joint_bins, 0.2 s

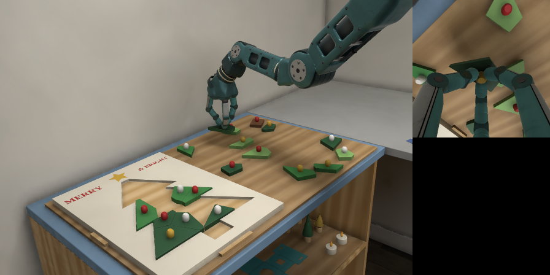R joints 8 39 57 23 -59 138, 667 -49 87, 10 -7 -99, -88 -46 -5, 10, tips 0 -13 152, 12 7 152, -12 7 152. Torso joints 727. Base. Camera -279 785 566, 72 -58 -39, -64 -76 -6

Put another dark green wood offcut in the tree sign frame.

117 113 167 140 95 112 0 128 128 128 128 128 128 128 128 128 128 128 128 128
